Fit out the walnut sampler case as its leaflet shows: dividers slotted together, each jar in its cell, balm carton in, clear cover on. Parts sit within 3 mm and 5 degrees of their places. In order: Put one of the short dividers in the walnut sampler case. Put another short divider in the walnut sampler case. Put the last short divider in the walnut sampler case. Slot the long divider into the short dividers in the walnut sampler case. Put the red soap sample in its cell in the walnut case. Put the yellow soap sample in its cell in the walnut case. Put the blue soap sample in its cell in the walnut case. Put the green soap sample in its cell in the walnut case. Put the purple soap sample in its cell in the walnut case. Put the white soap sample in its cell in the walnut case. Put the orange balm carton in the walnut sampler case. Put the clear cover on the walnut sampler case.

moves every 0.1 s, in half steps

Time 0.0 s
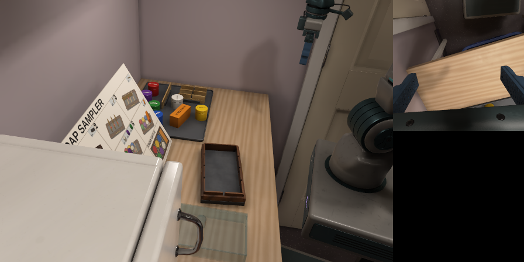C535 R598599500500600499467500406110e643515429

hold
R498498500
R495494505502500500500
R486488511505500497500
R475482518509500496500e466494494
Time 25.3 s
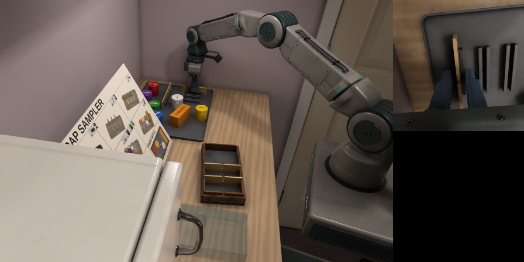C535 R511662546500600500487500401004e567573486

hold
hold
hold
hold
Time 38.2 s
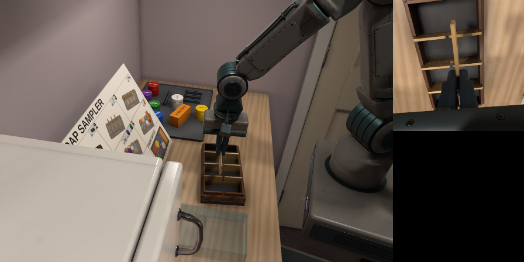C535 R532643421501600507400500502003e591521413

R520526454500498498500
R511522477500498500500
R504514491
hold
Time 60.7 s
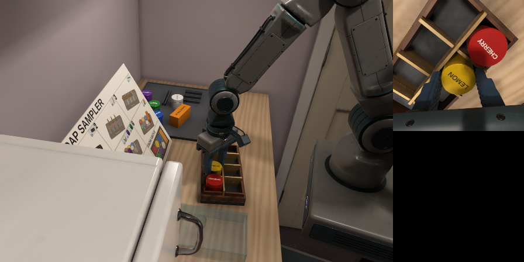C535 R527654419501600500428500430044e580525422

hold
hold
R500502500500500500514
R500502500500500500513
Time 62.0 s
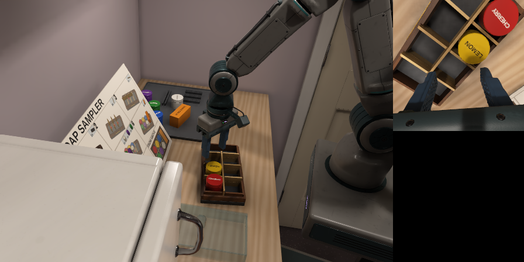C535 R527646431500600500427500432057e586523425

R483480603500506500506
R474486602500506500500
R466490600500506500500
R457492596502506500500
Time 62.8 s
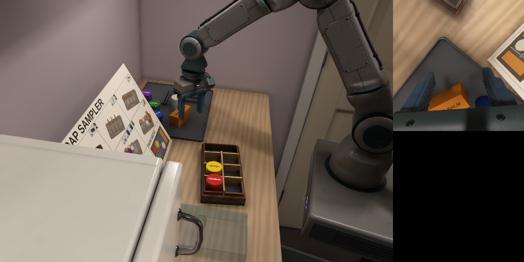C535 R507642471501600499421500438063e574532442

R416506565500506502500
R413510557
R409516550502506500500
R417520540
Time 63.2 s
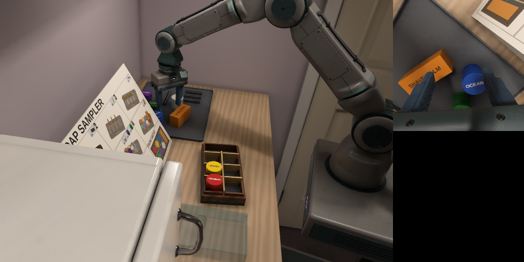C535 R488645483501600500419501442063e561546449

R433520528500504502500
R457520516
R475518508500502502500
R488512501
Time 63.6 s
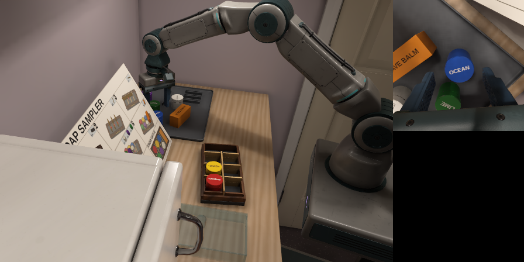C535 R479649486500600500418500443063e553557452

hold
hold
hold
R500514502
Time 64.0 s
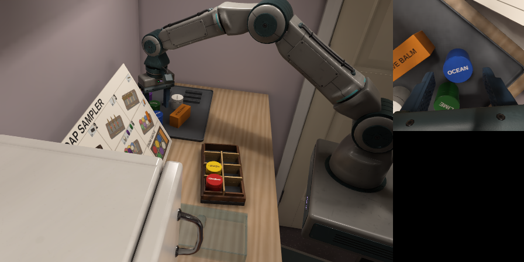C535 R479649486500600500418500443063e553557452

R500528502
R500536502
R500532500
R500522500
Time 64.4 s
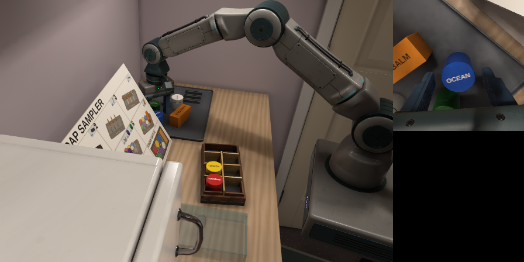C535 R479656486500600500418500443063e552560453

R500510500
hold
hold
R500500500500500500476
hold
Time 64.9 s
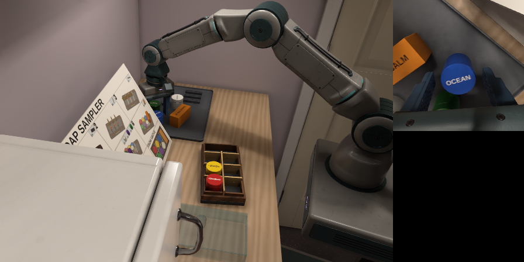C535 R479657486500600500418500443058e551560453

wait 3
R500500500500500500494
hold
hold
R500478500
R502454500
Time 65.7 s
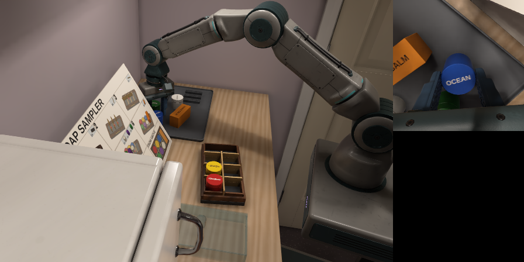C535 R479656486500600500418500443043e552560453

R510428491502498500500e523462495
R520418479500496500500e534448486
R534420461500494500500e543432474
R549434446500494498500
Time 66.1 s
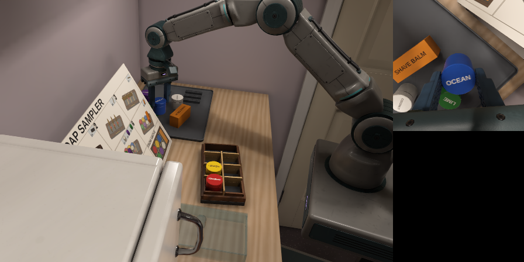C535 R483640482500600500419500441043e559549449

R558450433500494498500
R564462430500494498500
R567472427500494500500
R567478425500494500500
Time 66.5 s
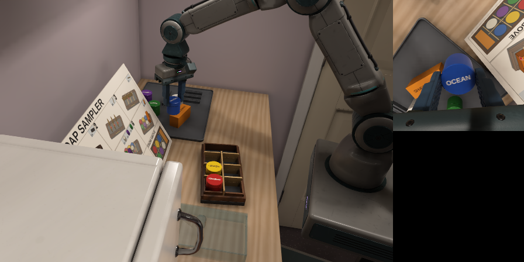C535 R496631467500600500422500437043e571534440

R569486425500494498500
R569494425498494499500
R569502425498494499500
R568506423500494498500
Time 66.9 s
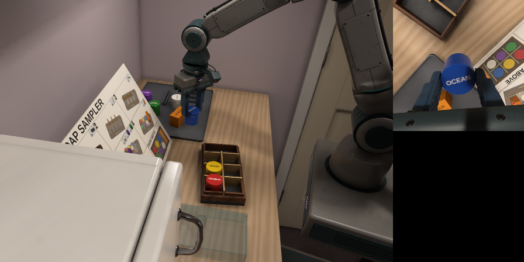C535 R511630451500600500425500434043e583525433

R566516423500494500500
R563526428500494500500
R554534442500494498500
R539540456
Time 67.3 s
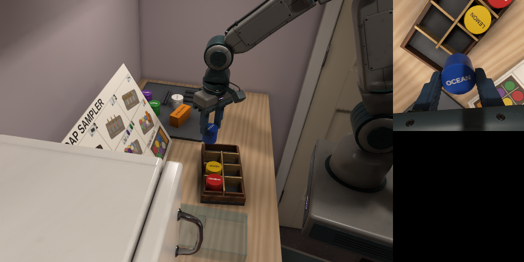C535 R524635436500600500428501431043e591520427

R523536474498498500500
R510526490498498500500
R503514497500498500500
hold
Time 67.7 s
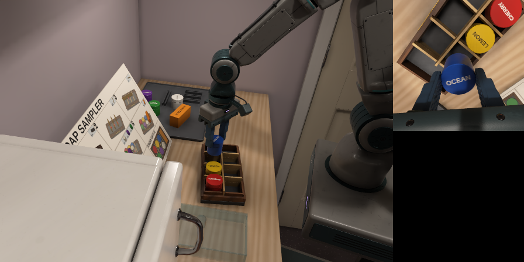C535 R528641432501600500429500430043e590521426

hold
hold
R500510500
R500520500
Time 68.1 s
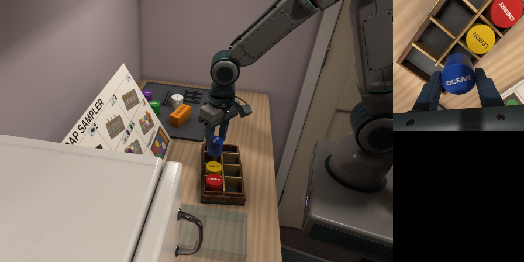C535 R528642432500600500429500429043e589521426

R500526500
R500524500
R500528500
R500530500
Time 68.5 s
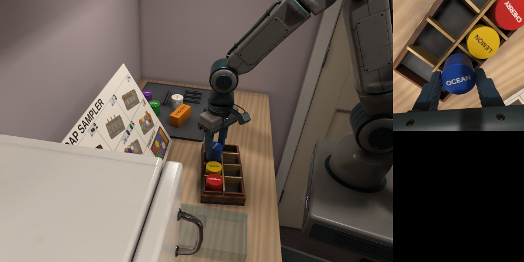C535 R528647432501600500429500429043e585523427

R500532500
R500530500
R502522500
R500514500
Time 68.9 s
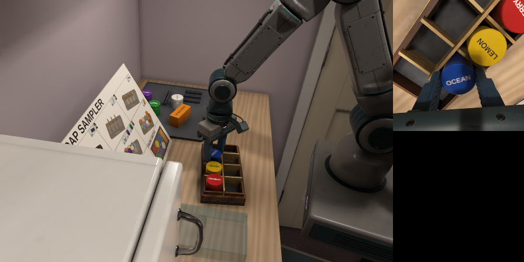C535 R528654432501600500429500429043e581525428

R500506500
hold
hold
R500500502500500500514
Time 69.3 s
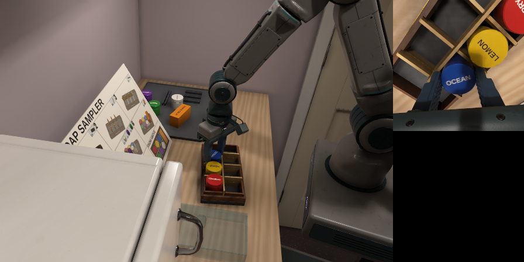C535 R528654432500600500429500429043e580526428

hold
hold
hold
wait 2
R499480504
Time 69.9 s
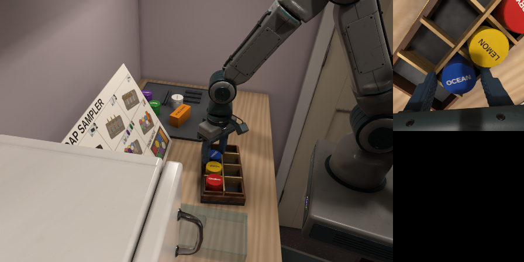C535 R528654432501600500429501429057e580526428

R495460513
R486454544
R474460574
R462470593
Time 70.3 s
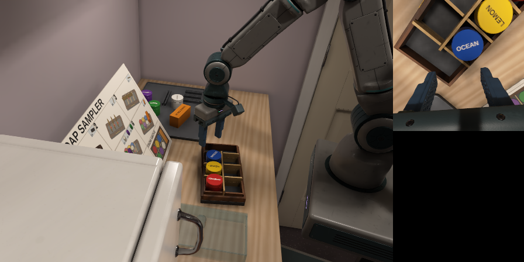C535 R523645444500600500429500429057e584524430

R459480598500498500506
R453488597
R448490596
R444494593
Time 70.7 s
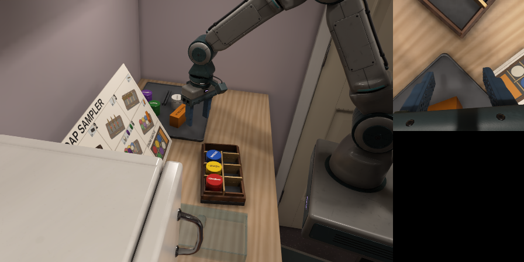C535 R513642464501600500430500429063e579529439

R441496590
R438500586
R433502583
R428504580500498500500
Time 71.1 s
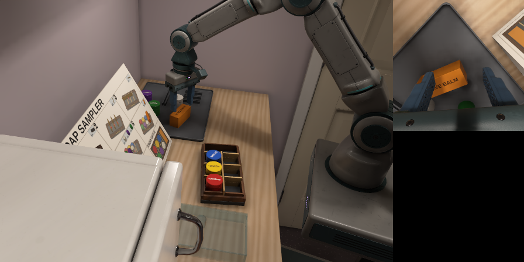C535 R499642482501600499430500429063e569538449

R426506579
R423510575
R422514569502500501500
R429520557
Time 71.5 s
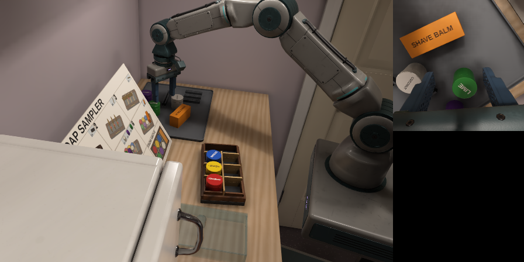C535 R485644496501600499430500428063e557556458

R441522547
R460522530500498502500
R477520516
hold
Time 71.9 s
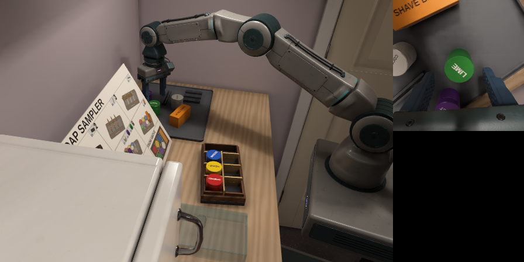C535 R475649503501600500431500428063e550570462

hold
R500498500
hold
R500502500
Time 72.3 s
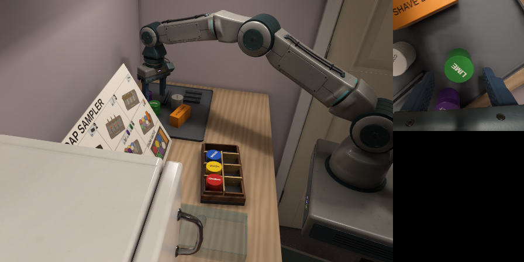C535 R475649503500600500431500428063e550571462

R500514500
R498528500
R498534500
R500532500
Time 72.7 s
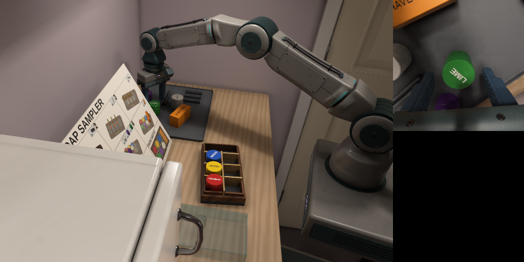C535 R475655503500600500431500428063e550573463

R502522500
R500512500
hold
hold
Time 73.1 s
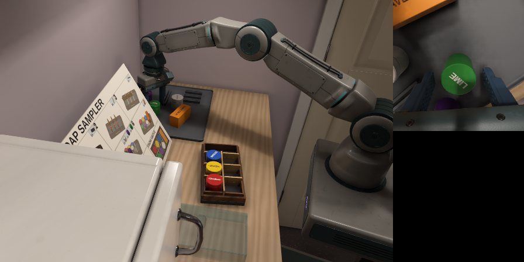C535 R475657503500600500431500428063e549574463

R500498500500500500475
hold
hold
hold
R502500500500500500493
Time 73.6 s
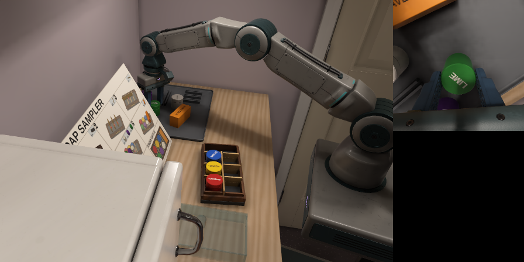C535 R475657503500600500431500428044e549574463

R500500500500500500504
hold
R500500500
hold
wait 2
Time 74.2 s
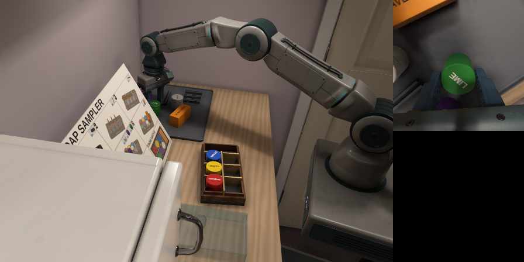C535 R475657503500600500431500428044e549574463

R502478500
R505452495
R515430476
R529426456500502500500
